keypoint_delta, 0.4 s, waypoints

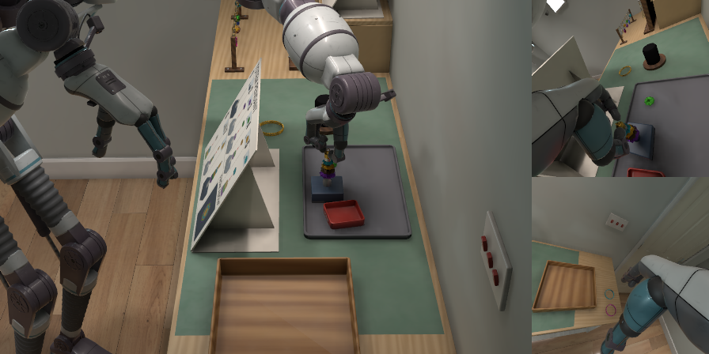R -232 730 1132, 0 100 0, 85 0 -52, 119, tips 21 -14 152, 30 130 154, 6 130 155. L 118 1036 1610, 0 100 0, 57 0 -82, 7, tips 24 -39 133, 26 -78 135, 9 -54 93. Base. Camera 1150, -1 56 83, 100 2 0

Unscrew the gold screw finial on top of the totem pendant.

R500500500t500500500 L500501500498499505503499496t500496500i501505500m500500500 B500500500
